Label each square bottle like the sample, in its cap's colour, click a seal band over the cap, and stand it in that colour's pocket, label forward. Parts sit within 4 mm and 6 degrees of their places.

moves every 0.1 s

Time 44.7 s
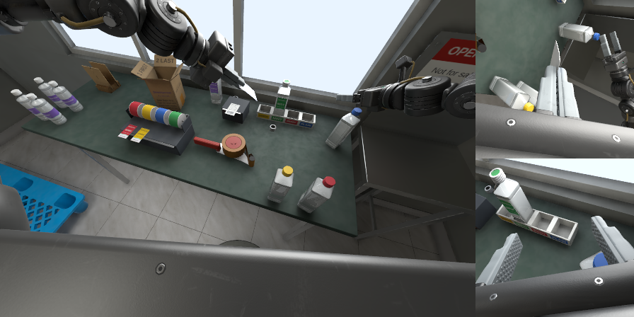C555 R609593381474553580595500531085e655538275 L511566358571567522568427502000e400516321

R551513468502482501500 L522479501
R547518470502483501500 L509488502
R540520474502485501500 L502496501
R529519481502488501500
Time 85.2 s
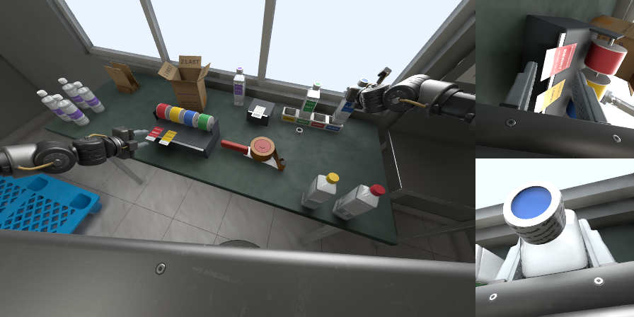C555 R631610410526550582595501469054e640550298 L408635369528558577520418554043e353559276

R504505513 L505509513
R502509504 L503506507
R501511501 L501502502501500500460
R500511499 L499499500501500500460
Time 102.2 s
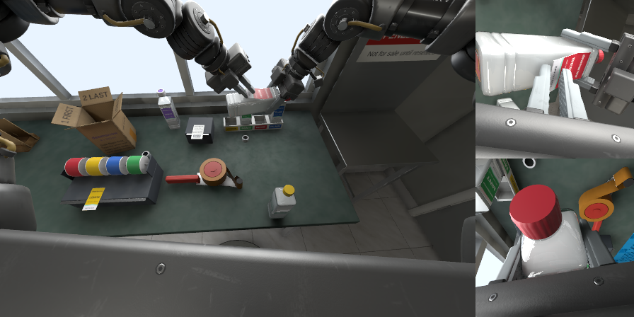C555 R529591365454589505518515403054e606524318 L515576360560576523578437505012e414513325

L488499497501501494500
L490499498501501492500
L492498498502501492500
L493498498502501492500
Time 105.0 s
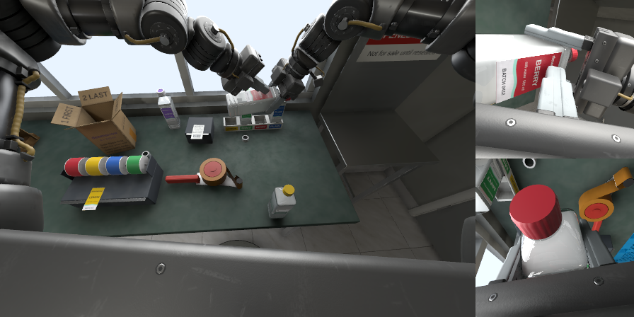C555 R529590365454589505518515403054e606524318 L526575362573564524565424501000e416521329

L482504497
L492507499
hold
hold
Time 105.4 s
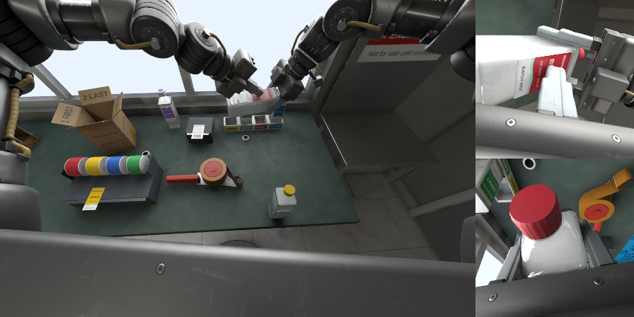C555 R529591365455589505518514403054e606524318 L523576362574563524565424501000e413523328

L501498499
L497495498
L486496496
L478499495e480497492
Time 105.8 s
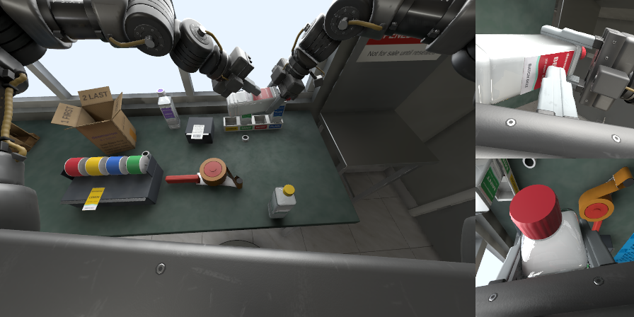C555 R529590365454589505518515403054e606524318 L520575361573564524565424502000e410522328

L482504497
L493506499
L500506500
L501503500
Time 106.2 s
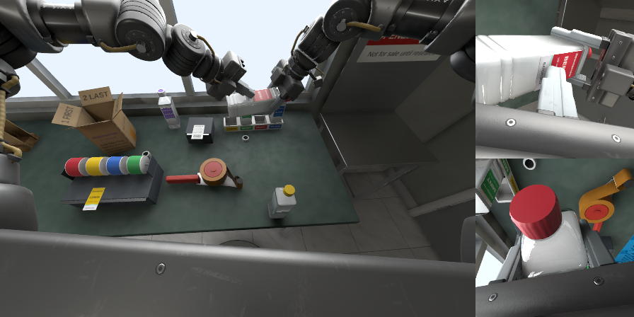C555 R529591365455589505518514403054e606524318 L517577361574563524565424501000e406523326

L500498499
L499493498
L497484496
L495477494
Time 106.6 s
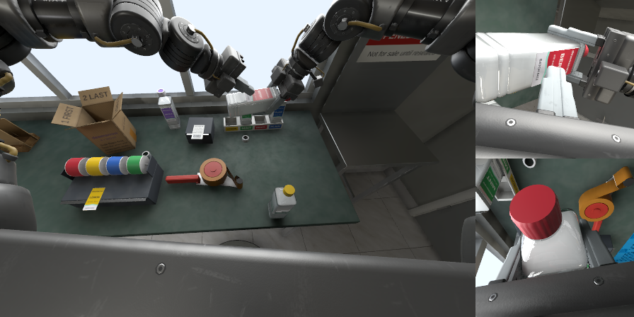C555 R529591365454589505518515403054e606524318 L516573360573564524565424501000e406522325

L494475494
L495478495
L497485497
hold
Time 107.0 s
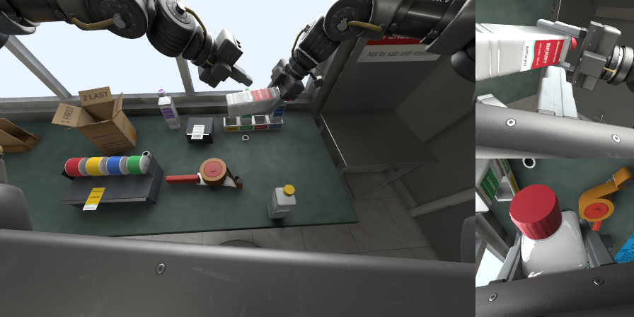C555 R529591365454589505518515403054e606524318 L514566359573564524565424501000e404517323

hold
hold
hold
R507495500505496501500 L492493496
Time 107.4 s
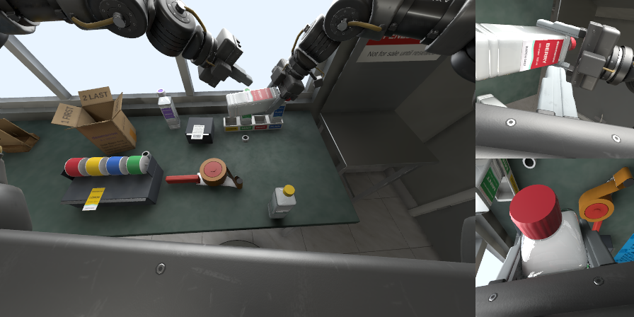C555 R529591365454589505519515403054e606524318 L514566358573564524565424501000e404517322

R515491500510491501500 L484488494502501502540
R522487501517485501500 L481494496509505507540
R525484501522481501500 L484510500516509513540e500486493
R525482503525478500500 L490533508519511516540e508495502
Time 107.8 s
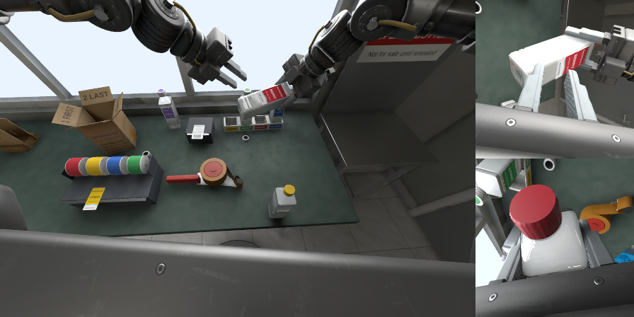C555 R538586366452586517540539417054e616522313 L507566358567568528573434485033e401513319

R522482504526477498500 L497550514518512516532e517508512
R515481505528477496500 L500561517516511515500e522520519
R509482505528478495500 L501561517513509513500e522523519
R503480505528478493500 L502562516512508512500e523527519
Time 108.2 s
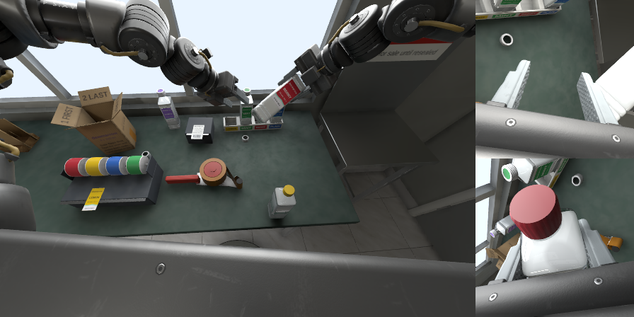C555 R544580368450580532563559450054e626520305 L507588364558574533580453463058e408519325

R499480504528479492500 L503560515511508511500e524529518
R494480504528479490500 L504560515510508511500e525531517
R490481505529480489500 L504560515509508511500e525531515
R486480506529481487500 L504561516509509511500e528533514
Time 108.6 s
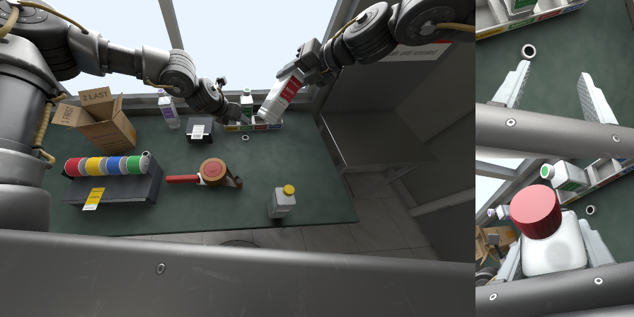C555 R541572371450569551582557504054e628517302 L509616372549578538581476446058e419531332

R483480505528482486500 L504559516509509511500
R480480505527483485500 L503554514509508511500
R477480505527484484500 L502549512508507511500
R477481505525487484500e482486506 L501535510506506509500
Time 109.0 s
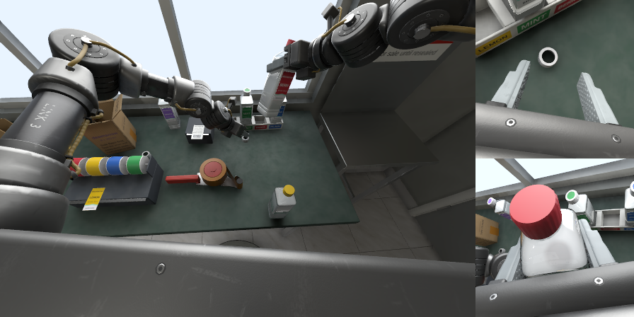C555 R533564373451558565587527542054e624514303 L510638377541581542576495435058e430545336

R478483504523488484500 L501525506505505506500
R483487502517491487500 L500512503503502503500
R487490501512494491500
R494494500507497496500 L500499500
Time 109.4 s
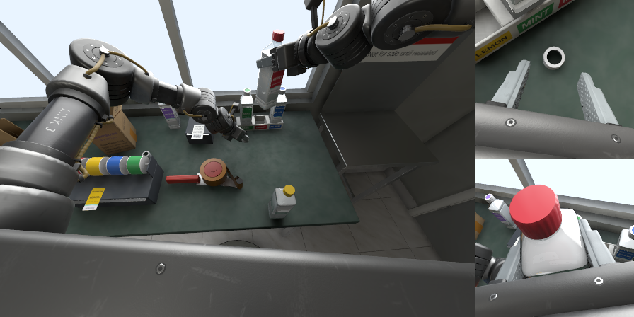C555 R526560375452550572584502555054e618510305 L510643379539581543574500432058e434549337

hold
R501499499500500500500
hold
R499498499500500499500
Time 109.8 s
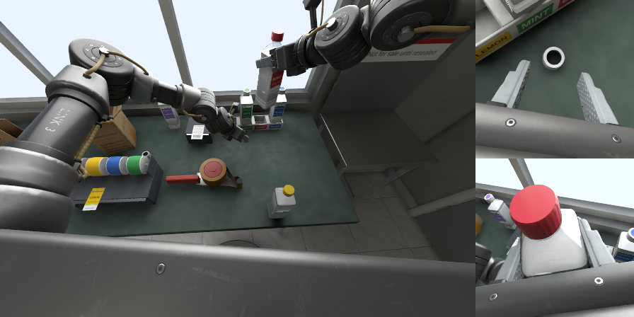C555 R526560375452550572584501555054e618510306 L510643379539581543574500433058e434549337

hold
hold
hold
L503506503
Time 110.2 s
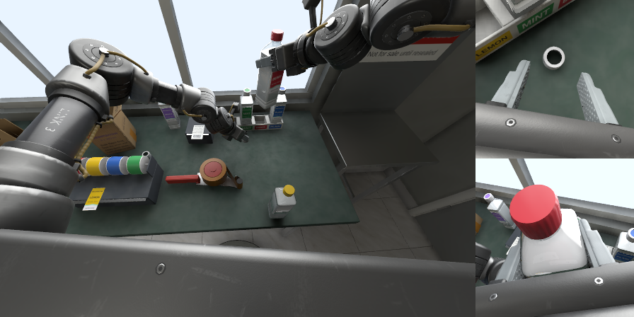C555 R526560375452550572583500555054e617510306 L510643379539581543574500433058e434549337

L506513507
L508517509500500499500e505523500
L509516510e506523500
L508517509e508520499
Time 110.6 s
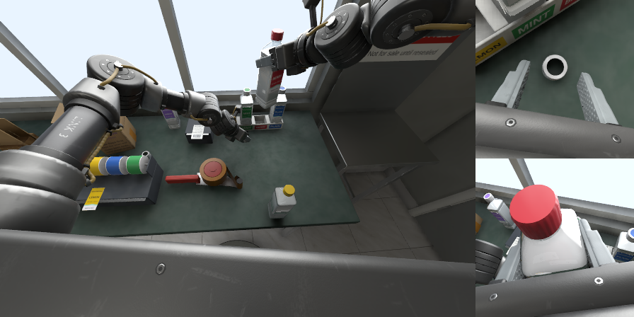C555 R526559375452550572583500555054e617509305 L513649382540581543574500433058e436556337

L509515508
L508513508
L506514505
L503507504
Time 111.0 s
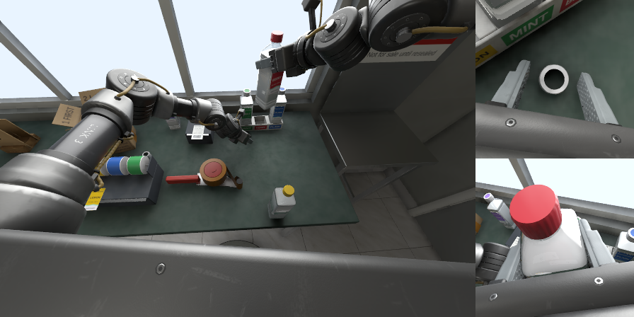C555 R526560375452550572583500555054e617510306 L516657386540581543574500433058e441563337

hold
hold
L500499499500500500460
L500499499500500500460
L500499500500500500460
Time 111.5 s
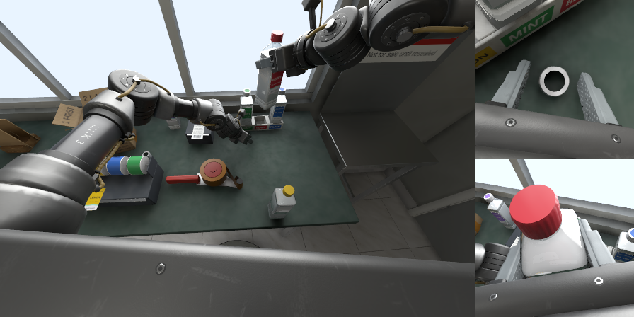C555 R526560375452550572584500555054e617510306 L517657386540581543574500433051e442563336

hold
L500499500500500500460
L500499499500500500467
hold
L500500499
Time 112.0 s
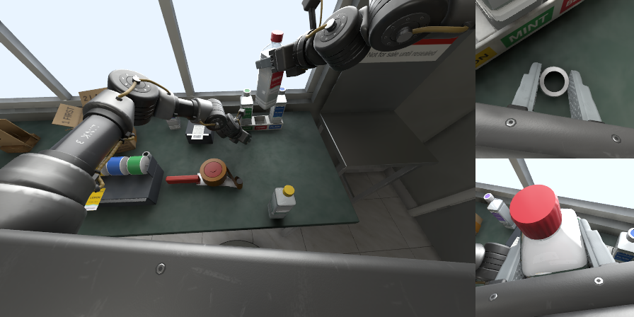C555 R526560375452550572583500555054e617510306 L517657386540581543574500433033e442563336

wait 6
L499499499
hold
hold
hold
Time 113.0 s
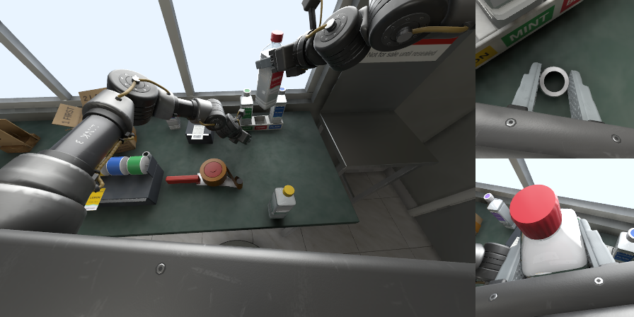C555 R526560375452550572583500555054e617510306 L516657386540581543574500433033e441563336

R493504499 L499488499
R486510500 L496476499
R478516501 L483464500
R475517501 L470459499
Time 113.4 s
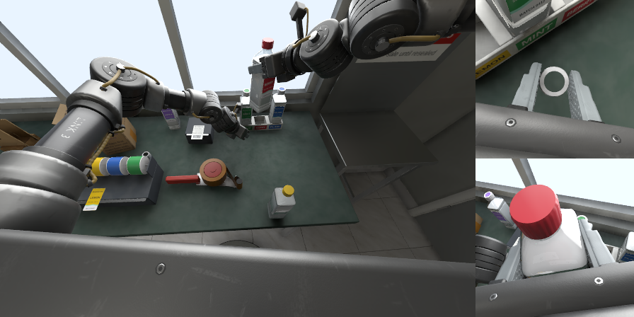C555 R520565376452550572583500555054e613512309 L512646386540581543574500433033e437557337

R477516500 L466450498
R483511500 L468444495500500500500e466455494
R492505499 L473440493e469452490
L478438492500502501500e472453487
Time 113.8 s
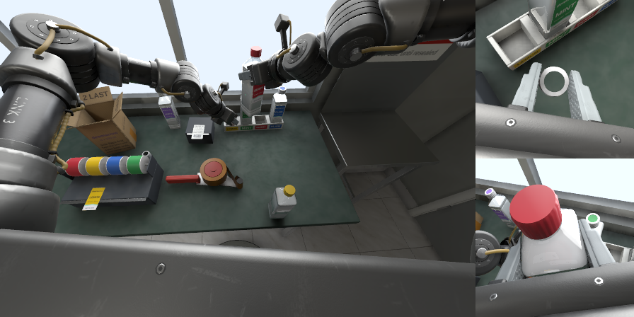C555 R514569376452550572584500555054e607514314 L500622384540581544574500433033e423539334

L483436491499505501500e475454485
L486436490499508501500e477457483
L488436489499509501500e480458481
L490435489499510501500e483459479
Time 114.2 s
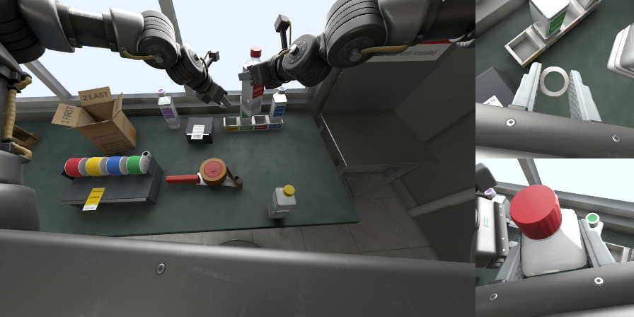C555 R514569376452550572583500555054e607514314 L494596380543581539566500425033e413521328

R500498499 L494435488499511501500e487462479
L497433488499511501500e490464478
L500435487500511500500e495466479
L503434487500512500500
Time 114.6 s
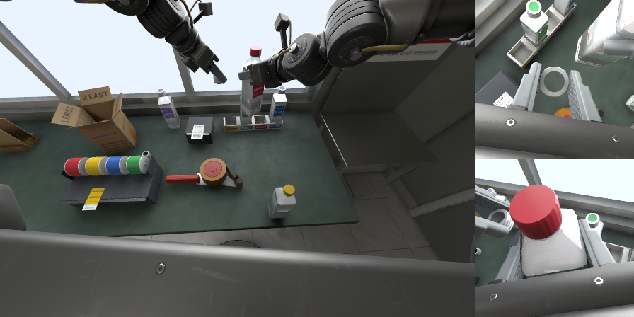C555 R514569376452550572583500555054e606514314 L493573376547582532555500417033e408505319

L508435487500513500500
L514438487500514500500
L523446487500516499500
L530458489500517499500
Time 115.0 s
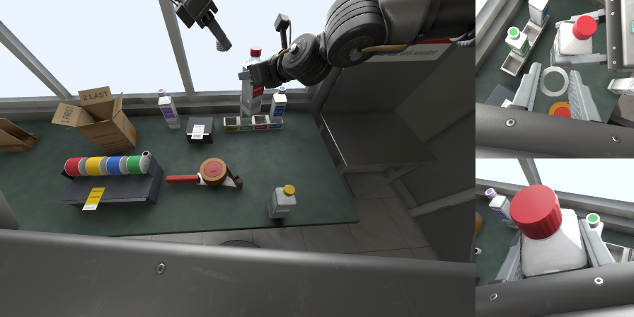C555 R514569376452550572584500555054e606514314 L498547371553582522538500407033e412494313

L531477492500515499500
L526493496501511499500
L515501498501506499500
L504501499500502499500
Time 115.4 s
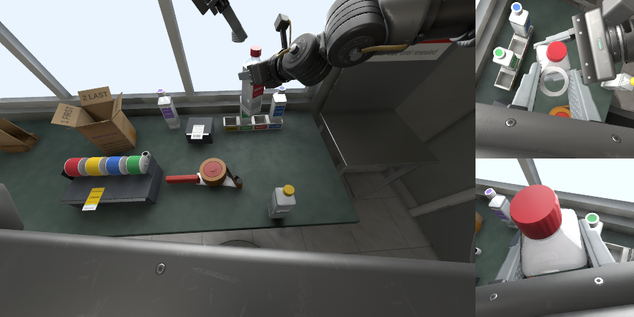C555 R514569376452550572584500555054e606514314 L508542369557581513522501402033e420492314

hold
L499499499
hold
L506501501
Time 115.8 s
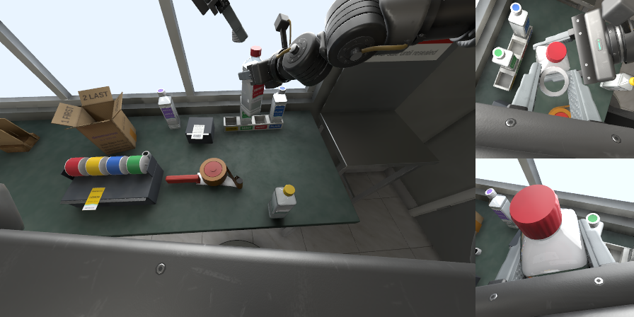C555 R514569376452550572584500555054e606514314 L509542369558581513521500402033e421493314

L514502503
L521503504
L525503504
L522505504
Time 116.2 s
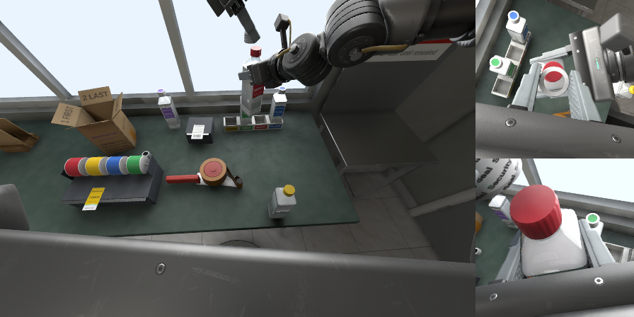C555 R514569376452550572584500555054e606514314 L516543370557581513521500402033e428493316

L515507502
L507509501
L501509500
L499511499
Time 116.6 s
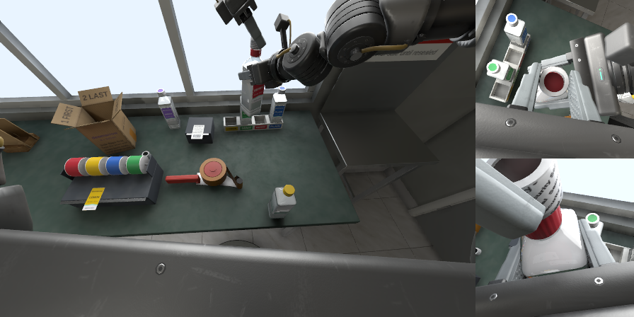C555 R514569376452550572583500555054e606514314 L520547371557581513522500402033e431495318

L499512499
L500512499
L500512499
L500512499
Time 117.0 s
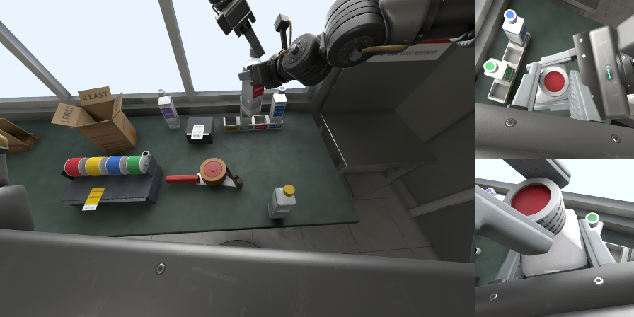C555 R514569376452550572584500555054e606514314 L520552371558581513522500402033e429498320

R500497499501500500500 L500514499e499503502
L500516499e500504503
L500519499
L500516499
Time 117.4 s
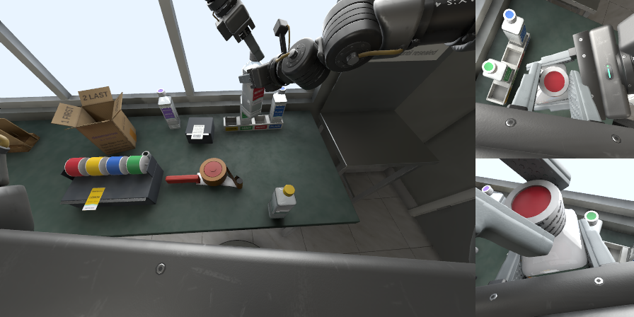C555 R514572376453550572583499555054e606515315 L520554371559580513521501402033e428499320

L499509499
R499488498 L500503499
L500499499
R501494497500500500500 L501497499
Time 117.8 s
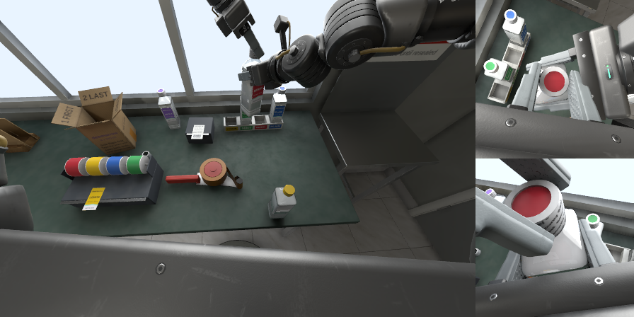C555 R514569376452549573584500555054e606515314 L520552371558580513521501402033e429498320

R501497498 L501494499
L501494500
hold
hold
L500497499
